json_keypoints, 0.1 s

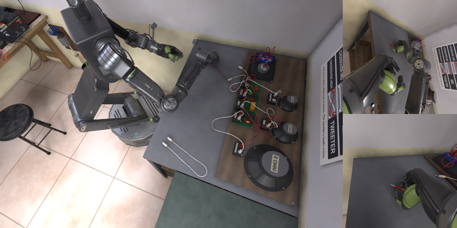R 556 -239 -5, 6 41 -91, 100 -3 5, 0, tips 19 35 105, 19 56 107, 6 44 69, -10 40 61, -21 39 56. L 358 -242 133, 20 -97 -11, -83 -23 51, 4, tips 17 -33 107, 18 -61 108, 7 -43 74, -10 -40 66, -21 -40 59. Base. Camera 21 -845 807, 16 44 -88, 86 -50 -9
{"right": {"points": [549.4, -287.6, 104.2, 546.2, -238.3, -5.6, 566.2, -238.8, -4.6], "thumb": [19.2, 35.3, 104.7], "index": [19.1, 55.5, 107.3], "middle": [6.1, 43.8, 69.4], "ring": [-9.5, 40.0, 61.4], "little": [-20.8, 39.3, 55.9]}, "left": {"points": [333.4, -124.8, 146.6, 347.6, -244.3, 139.0, 367.4, -238.8, 126.8], "thumb": [17.4, -33.2, 106.5], "index": [18.0, -61.1, 107.6], "middle": [6.6, -43.3, 73.7], "ring": [-9.6, -40.2, 65.6], "little": [-21.4, -39.5, 59.2]}, "base": [0.0, 0.0, 0.000]}

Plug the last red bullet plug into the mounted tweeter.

{"right": {"points": [542.9, -302.9, 110.6, 540.2, -243.3, 6.0, 560.5, -244.0, 7.0], "thumb": [18.2, 42.1, 102.4], "index": [20.1, 47.7, 103.9], "middle": [6.1, 43.8, 67.0], "ring": [-9.5, 40.0, 59.7], "little": [-20.8, 39.3, 54.5]}, "left": {"points": [334.8, -124.8, 146.0, 349.0, -244.3, 138.4, 368.7, -238.8, 126.2], "thumb": [17.3, -32.6, 106.4], "index": [18.0, -60.9, 107.6], "middle": [6.6, -43.7, 73.1], "little": [-21.0, -39.5, 58.7]}}
